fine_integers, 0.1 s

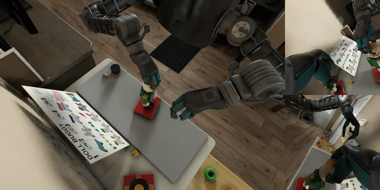R 419 95 259, 4 16 -99, 25 95 17, 47, tips 15 13 124, 24 74 125, 6 74 125, -10 43 56. L 486 276 340, 29 -12 -95, -71 63 -30, 27, tips 15 -26 124, 24 -68 126, 6 -68 125, -10 -40 66. Base. Camera 716 308 817, -36 -31 -88, -67 74 2
41876,9456,25947,4010,30842,2613,4654,1499,1252,12448,2375,7426,12499,550,7386,12486,-1013,4259,5573,48551,27633,33985,-12122,26359,-3416,2727,1484,-2551,12441,2384,-6804,12551,618,-6751,12479,-988,-4019,6594,0,0,0

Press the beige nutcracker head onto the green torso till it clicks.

41842,9576,25473,3985,30827,2432,3176,1799,5156,11409,2175,5530,12016,534,5594,11894,-1011,4262,5566,48585,27632,33979,-12120,26358,-3416,2758,1501,-2556,12444,2391,-6805,12555,615,-6755,12475,-990,-4019,6604,-2,-1,0
